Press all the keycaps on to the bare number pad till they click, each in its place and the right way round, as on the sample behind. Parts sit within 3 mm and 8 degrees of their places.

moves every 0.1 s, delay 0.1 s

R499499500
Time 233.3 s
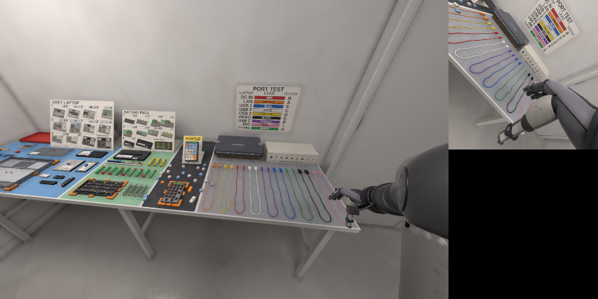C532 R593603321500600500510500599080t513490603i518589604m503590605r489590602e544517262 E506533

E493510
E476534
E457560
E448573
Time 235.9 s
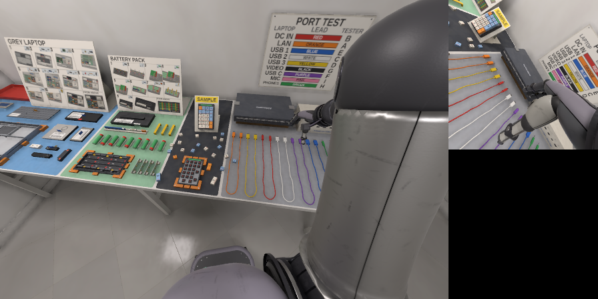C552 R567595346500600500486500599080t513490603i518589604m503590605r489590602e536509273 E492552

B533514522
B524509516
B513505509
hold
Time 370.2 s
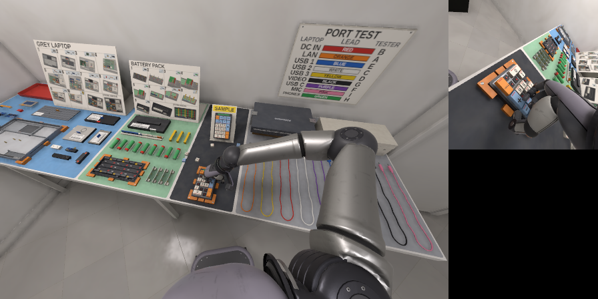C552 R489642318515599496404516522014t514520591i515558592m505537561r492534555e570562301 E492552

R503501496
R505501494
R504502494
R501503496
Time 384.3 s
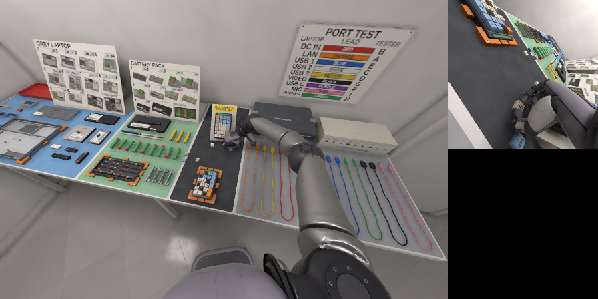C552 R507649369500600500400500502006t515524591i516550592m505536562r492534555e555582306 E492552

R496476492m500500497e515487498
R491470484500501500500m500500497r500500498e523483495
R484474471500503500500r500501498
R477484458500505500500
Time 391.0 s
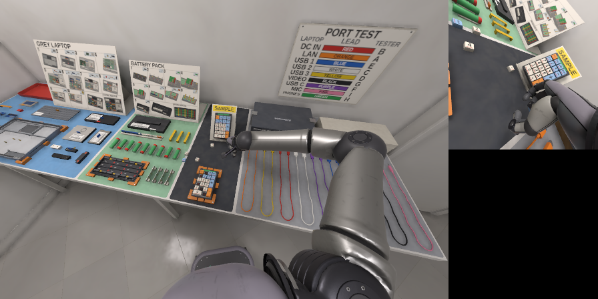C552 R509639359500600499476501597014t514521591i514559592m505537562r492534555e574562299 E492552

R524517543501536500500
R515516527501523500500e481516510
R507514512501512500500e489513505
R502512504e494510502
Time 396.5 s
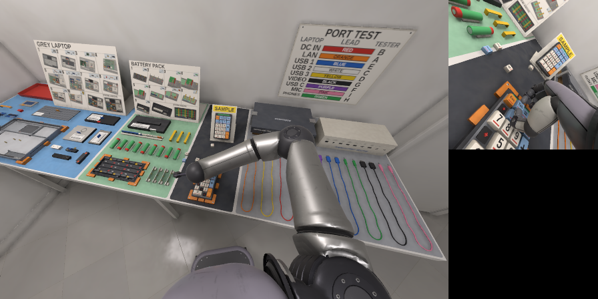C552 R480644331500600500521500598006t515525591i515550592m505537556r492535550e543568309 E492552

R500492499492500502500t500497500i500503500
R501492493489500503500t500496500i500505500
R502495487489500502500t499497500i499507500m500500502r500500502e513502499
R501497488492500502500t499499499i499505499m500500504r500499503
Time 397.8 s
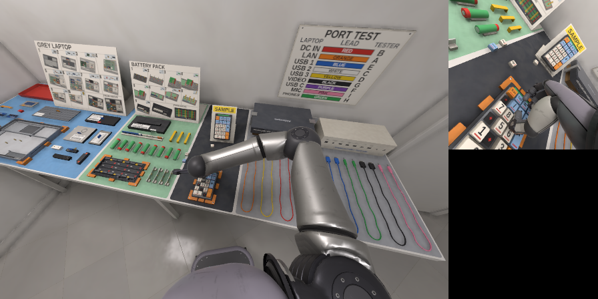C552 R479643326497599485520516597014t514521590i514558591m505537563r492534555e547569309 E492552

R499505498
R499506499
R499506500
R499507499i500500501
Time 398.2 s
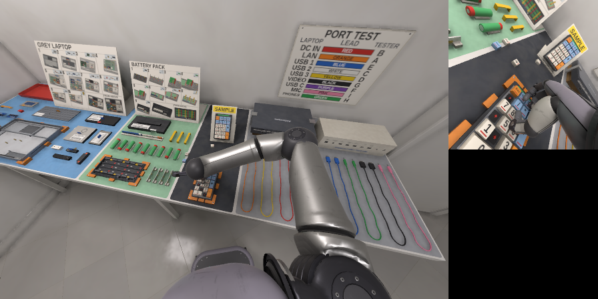C552 R478644325497599485520515597014t514521590i514558591m505537563r492534555e546570309 E492552

R499510499
R499511498
R499511498i499502503
R499510497i499503504
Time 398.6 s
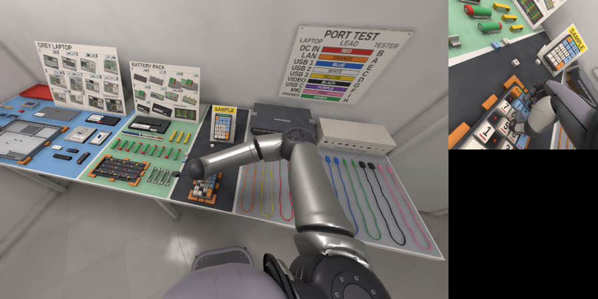C552 R478645326497599486520514597013t514521590i515556589m505537563r492534555e545570309 E492552

Ri499504505
Ri498505506
hold
R499508497
R499500497499500499500i498506506
R499492496502500499500i498507506
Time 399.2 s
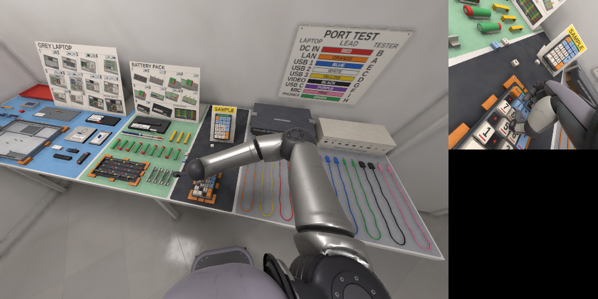C552 R478645326497599487521513597012t514521590i515555589m505537563r492534555e545570310 E492552

R498486496508500498500i498508506e496493500
R500483498513499497500i499506503e494492501
R505485502511499497500i500499498
R514490508505498498500i501496496
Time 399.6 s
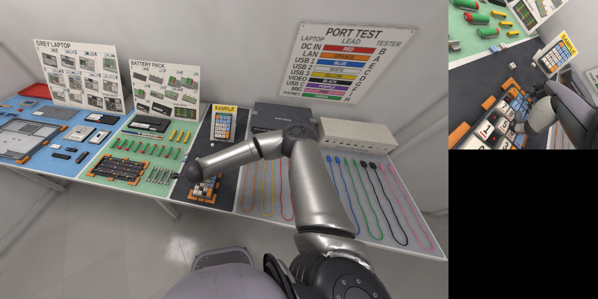C552 R479640325499600495520505598016t514521590i513563596m505537563r492534555e544566309 E492552

R528495517501496499500i501496496
R541494526500494500500
R553492534500492500500i500499499e558490484
R560491539500491500500i500499500e562492477
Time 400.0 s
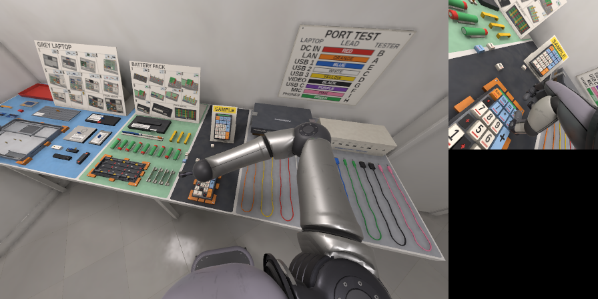C552 R488639331501600500516500599014t514521590i514559592m505537563r492534555e553564307 E492552

R564490541500491500500
R563490541500491500500
R558490537501492500500
R550492532501493500500
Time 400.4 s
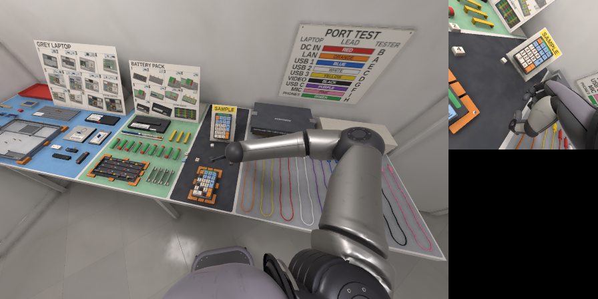C552 R510635345501600500505500600014t514521590i514558591m505537563r492534555e574560298 E492552

R536494523500495500500
R523495515500497500500
R511498507500498500500
hold
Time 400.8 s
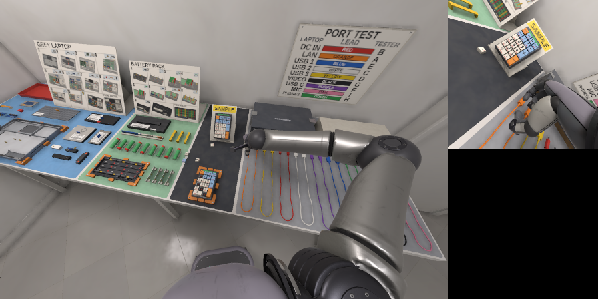C552 R524633355500600500498500600014t514521590i514558591m505537563r492534555e583559291 E492552

hold
hold
hold
B500505498
B501513494
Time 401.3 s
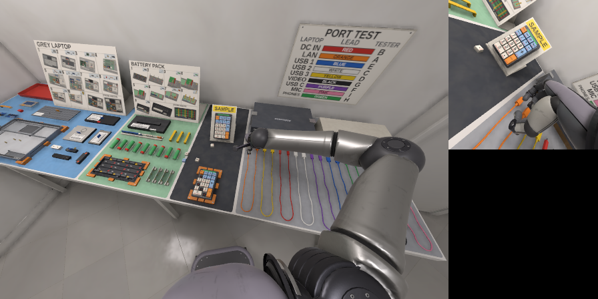C552 R526632356500600500497500600014t514521590i514558591m505537563r492534555e584559291 E492552

B502523489
B503533485
B503541481
B504548477
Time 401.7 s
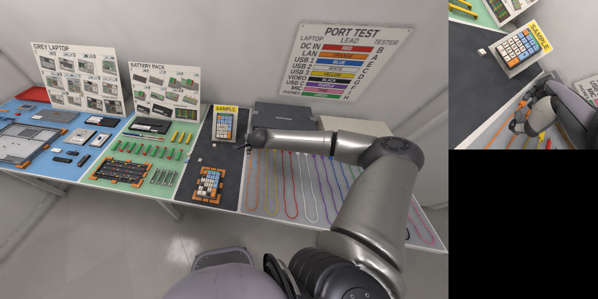C552 R525632356500600500497500600014t514521590i514558591m505537563r492534555e582559291 E492552

B505554474
B505559472
B506563471
B506566469
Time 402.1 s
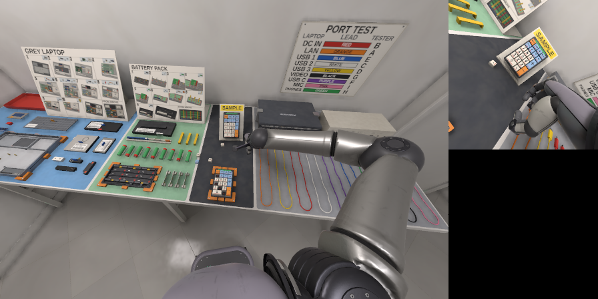C552 R526632356500600500497500600014t514521590i514558591m505537563r492534555e583559291 E492552

B506567468
B507567468
R500499500 B507566469
B506563470
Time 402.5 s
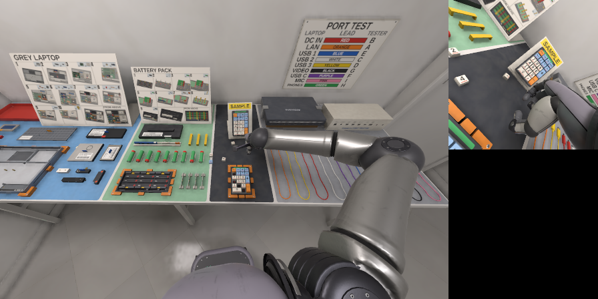C552 R526632356500600500497500600014t514521590i514558591m505537563r492534555e581559290 E492552

B505559472
B504553475
B504546478
B504539482
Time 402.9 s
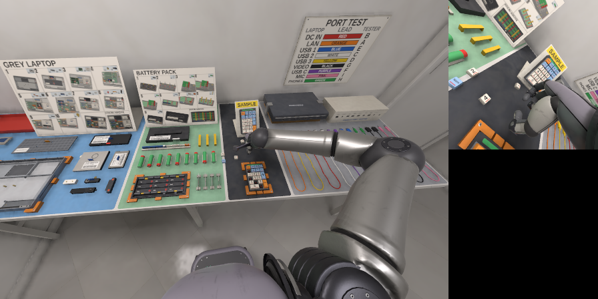C552 R526632356500600500497500600014t514521590i514558591m505537563r492534555e584559291 E492552

B503531486
B501522490
B500512494
hold
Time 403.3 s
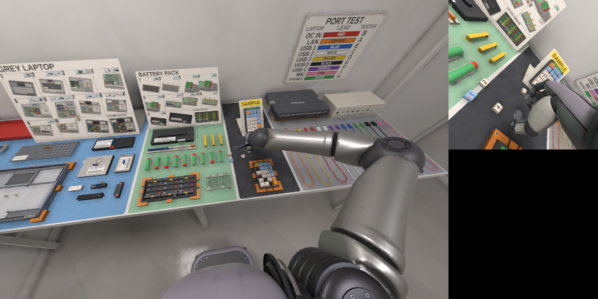C552 R526632356500600500497500600014t514521590i514558591m505537563r492534555e585559291 E492552

hold
hold
hold
hold
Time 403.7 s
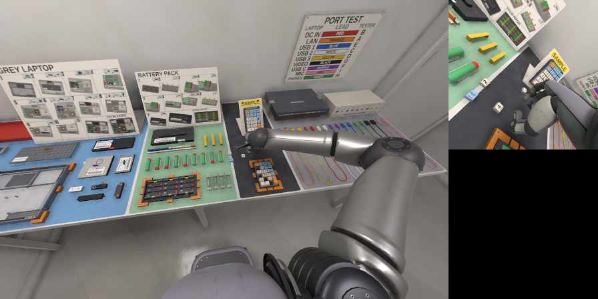C552 R526632356500600500497500600014t514521590i514558591m505537563r492534555e583559291 E492552

R491505497500498500500
R482513495500495500500
R467524491500491500500
R456532488500488500500
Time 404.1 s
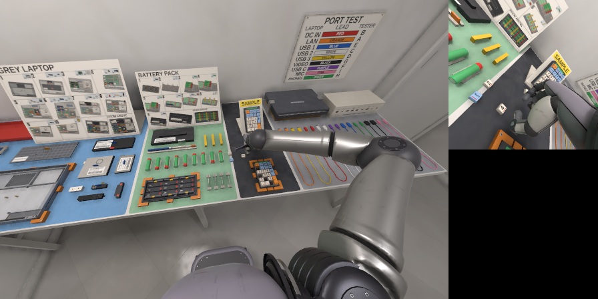C552 R523634355500600500494500600014t514521590i514558591m505537563r492534555e582560292 E492552

R458530488500489500500
R470523491500492500500
R485516495
R494511497
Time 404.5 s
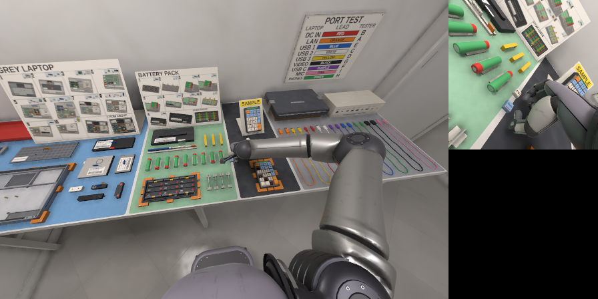C552 R510645352500600500481500598014t514521590i514558591m505537563r492534555e574564299 E492552

R498507499
hold
hold
hold
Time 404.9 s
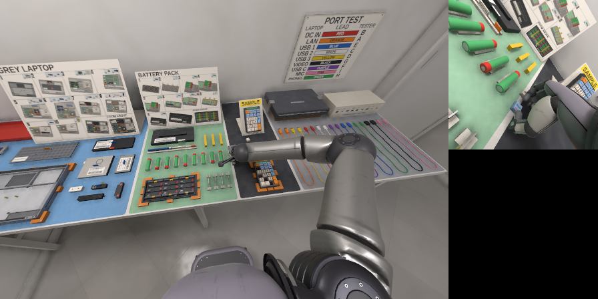C552 R508648351500600500480500598014t514521590i514558591m505537563r492534555e572566300 E492552

R499502498t501504500i501496500
R499505498i501495500
R499505498
R500503499t500503500i500495500
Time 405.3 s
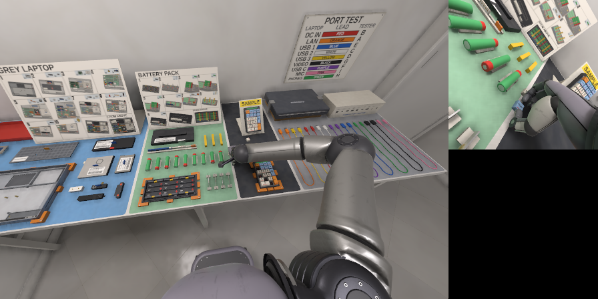C552 R508649351500600500480500598009t515524590i515554592m505537563r492534555e572566300 E492552

Ri500495500
Ri501495500
Rt500499500i500499499
R499499499t500502499i500498498m500500498r500500499
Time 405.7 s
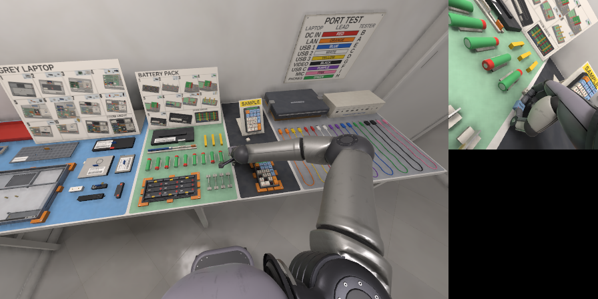C552 R509650351500600500480500598006t515525591i515551592m505537563r492534555e572567300 E492552

R499494499m500500497r500500497
R500486499t500504499i500497499
R507476496m500500497
R517471491501501500500m500500497r500500498
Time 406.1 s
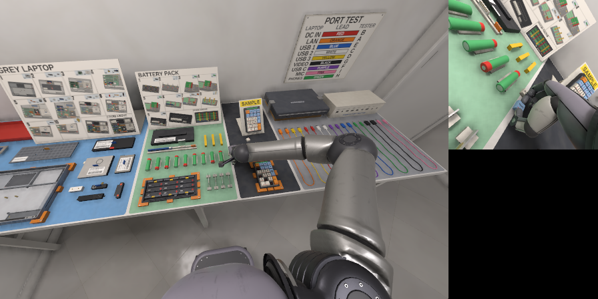C552 R509647351500600500480500598006t514525590i515551591m505537560r492534552e572566300 E492552

R535475482500502500500i501496499e539491471
R551484475500504500500m500500498r500501498
R559492471500505500500
R558498472500505500500
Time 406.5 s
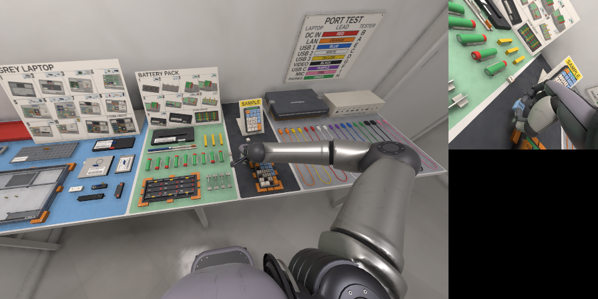C552 R523639344500600500484500599006t514525591i515551592m506537557r492535550e584562291 E492552

R544504478
R528509485499502500500
R514508493
R505504497
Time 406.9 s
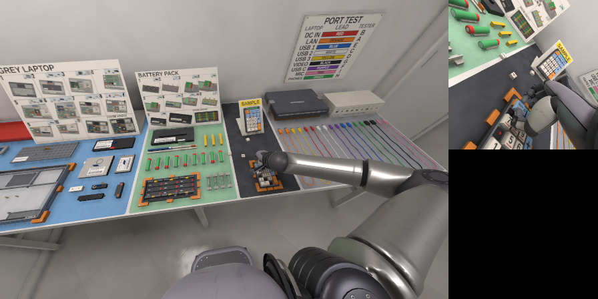C552 R538641337499600500488500599006t514525591i515551592m506537556r492535550e597565275 E492552

R501501499500500499500
hold
hold
R498502499500504500500
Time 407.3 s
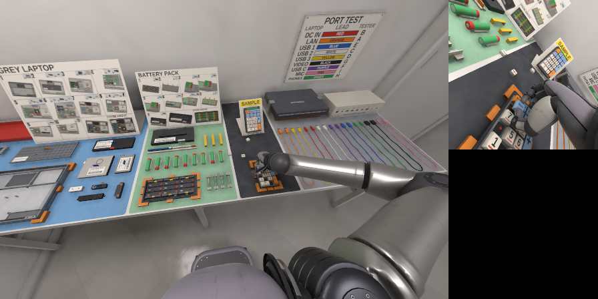C552 R539641337500600500488500599006t514525591i515551592m506537556r492535550e598566274 E492552

R498505499500506500500
R498507499500505500500
R498506500
R499505500
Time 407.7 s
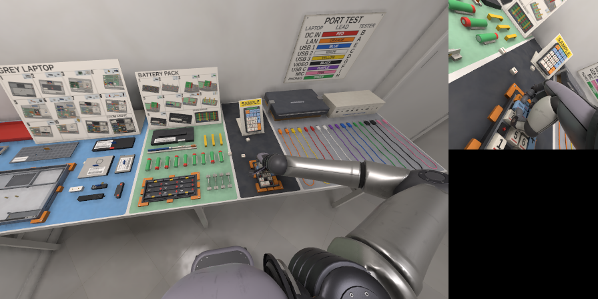C552 R538643336500600500493500600006t514525591i515551592m506537556r492535550e597566275 E492552

R499503500
hold
hold
Rt501502499i500498499
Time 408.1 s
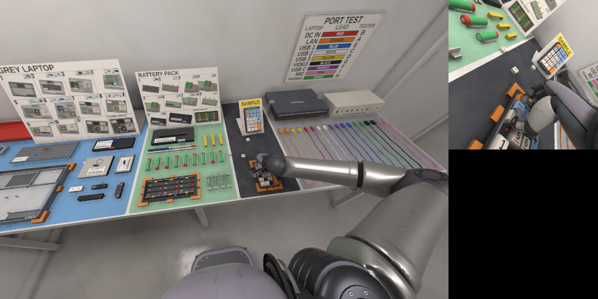C552 R538644337500600500493500600006t514525591i515551592m506537556r492535550e597566276 E492552

R499499499t500501500i500499500
R500496500496500499500t500499500i500501500
R500493500491500499500t499498500i500502500
R502492495489500499500t500496500i500504500
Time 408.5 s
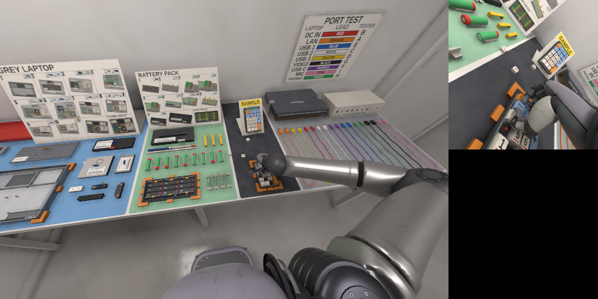C552 R539644336500600497493503600007t515524591i515551592m506537556r492535550e597566276 E492552

R503494489488500500500i499507500m500500502r500499502
R503496489492500500500t500498500m500500504r500499504
Rm500500505r500499504
R500499498r500500503
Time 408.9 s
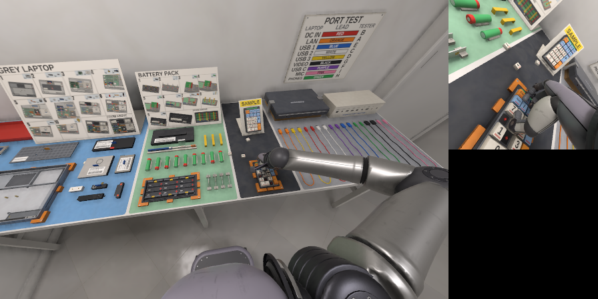C552 R540642333501599485493515599013t514521591i515558592m506537559r492534553e597564276 E492552

hold
Rm500500501r500500501
R499499499
R498500496500500499500
R497501493
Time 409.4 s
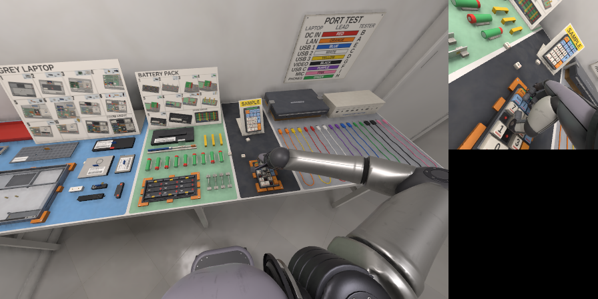C552 R540642333501599485493515599014t514521591i514558592m506537562r492534555e597564276 E492552

R497502494
R498503497r500500501
R499505499
R499506500
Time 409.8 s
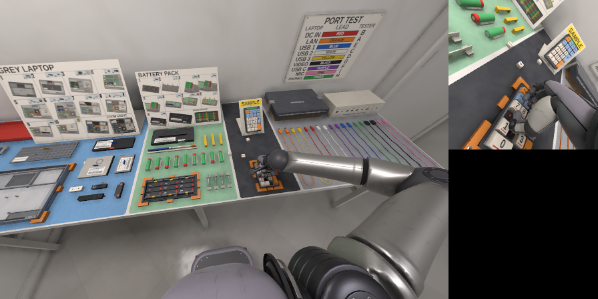C552 R539643331501599485494515599014t514521591i514558592m506537562r492534555e597564276 E492552

R499506500
R499508499
R499510498
R500512498
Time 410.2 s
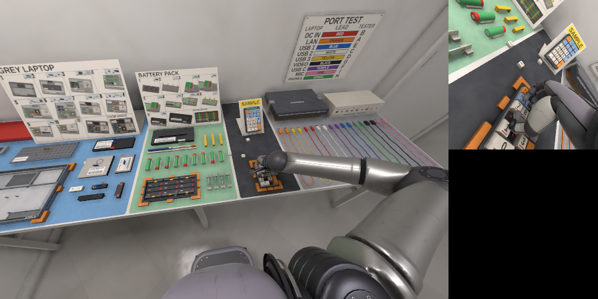C552 R539644332501599486493514599013t514521591i515557590m506537562r492534556e596564277 E492552

hold
R500510497i499503504
hold
Ri498505506
hold
R500508496i498507507
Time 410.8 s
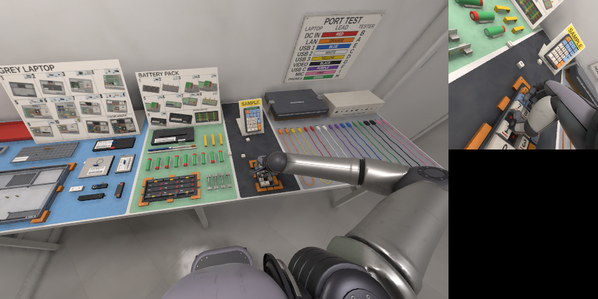C552 R539645333501599487494513599012t514521591i515555589m506537562r492534556e596565277 E492552

R500500496499500499500
R500492496501500499500i498508506
R500487497507500500500
R499484499512500501500
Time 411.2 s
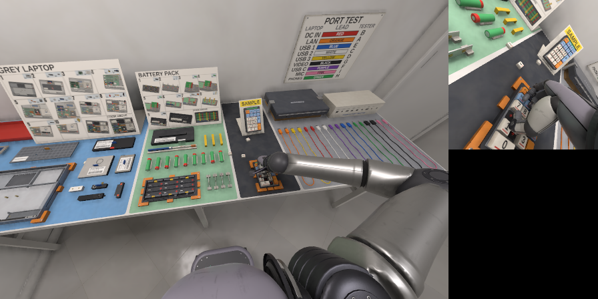C552 R539643331501599489494511599015t514521591i513561594m506537562r492534556e597564275 E492552

R495487505511500501500i500498498
R490492514i501496497
R481497531502501500500i501496497
R473501545e469491544
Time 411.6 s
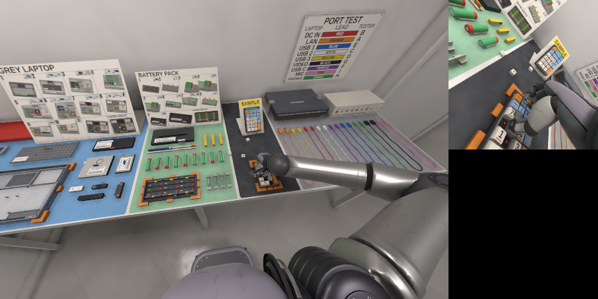C552 R537639335500600500494500600015t514521591i514560593m506537562r492534556e598565274 E492552

R468508552500501500500
R468514550500501500500
R475517539
R483517525
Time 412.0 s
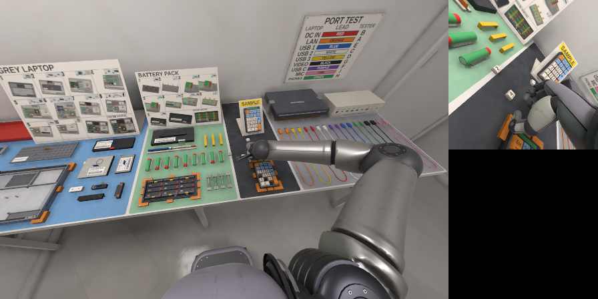C552 R527643352501600499495501600014t514521591i514559592m506537562r492534556e585563290 E492552

R492515512
R497512504
hold
hold
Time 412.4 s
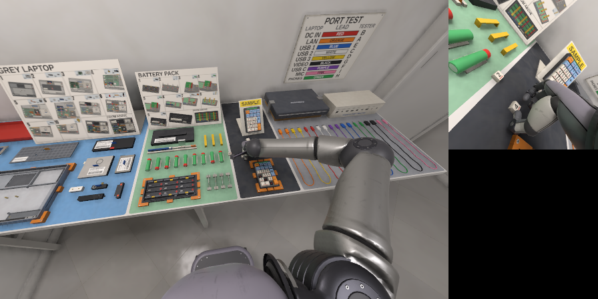C552 R524648357500600500495500600014t514521591i514559592m506537562r492534556e578565296 E492552

R500500499500501500500
hold
hold
R499502499t500502500i500495500
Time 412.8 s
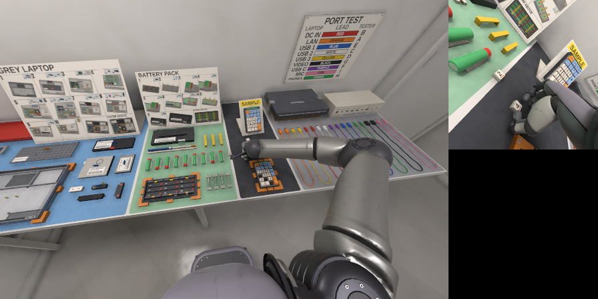C552 R524648357500600500496500600014t514521591i514559592m506537562r492534556e578566296 E492552

R498505499501500500500t500503500i501495500
R498505499t500503500i501494500
R498503499t500503500i501494500
R499501499t500503500i500494500
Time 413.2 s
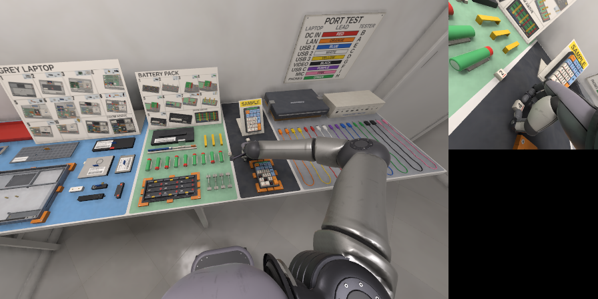C552 R524650357500600500496500600009t514523591i515554592m506537562r492534556e578566296 E492552

Ri500494500
Rt500499499i500498499
R500499499t500502498i501497497m500500498r500500498
R500494499m500500497
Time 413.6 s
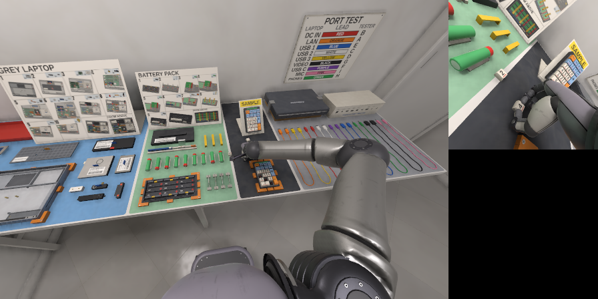C552 R524650357500600500496500600007t514523591i515549592m506537562r492534556e578567297 E492552

R500486499500501500500t501505498i501496498r500500497
R501476495500506500500m500500497
R503470490500513500500t500503499r500500498
R508475481500525500500m500500497r500500498
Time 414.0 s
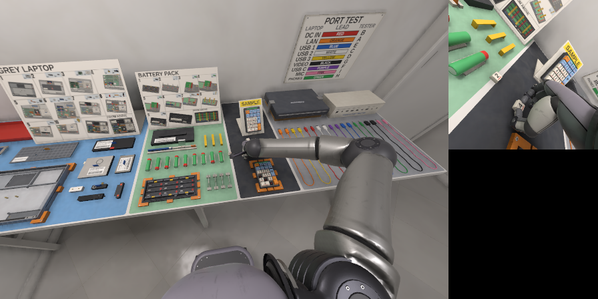C552 R524645356500600500500500600006t515525591i515550592m506537558r492534553e579564295 E492552

R513484473500537500500
R517493465500547500500e499502501
R520497460500554500500r500501499e495506504
R521499458500558499500e493508506
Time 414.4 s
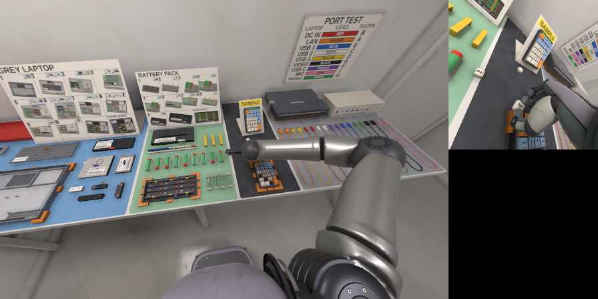C552 R528639348499600500538500592006t515524591i515550592m506537556r492534551e580562294 E492552

R521499458500559499500
R519500461499554499500
R517501466499547499500
R513505475499535499500
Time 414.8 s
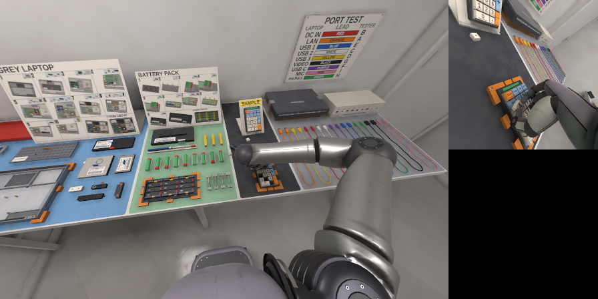C552 R537639332499600501592500538006t514524591i515550592m506537556r492535550e579564296 E492552

R508508483500523499500
R503507491500512500500
hold
hold
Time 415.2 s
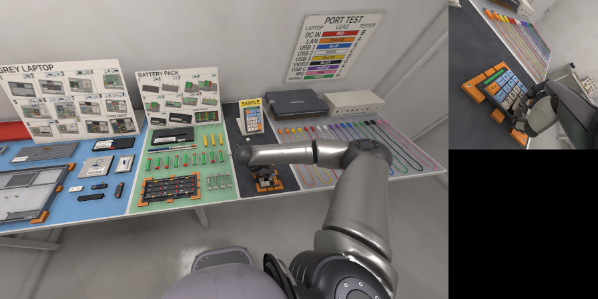C552 R540641326500600501599500512006t514524591i515550592m506537556r492535550e578566296 E492552

hold
R499503499499500499500e499506501
R499506499499501499500
R499507499
R499506499
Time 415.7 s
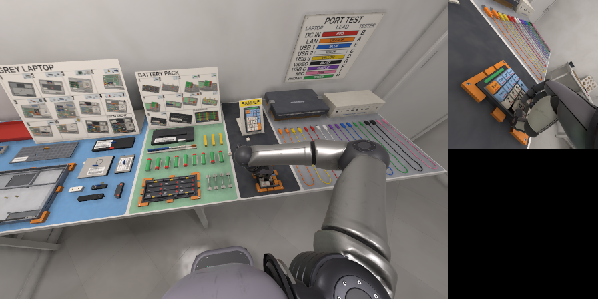C552 R540643326500600500599500511006t514524591i515550592m506537556r492535550e578568296 E492552

R499505499
hold
hold
R500501500
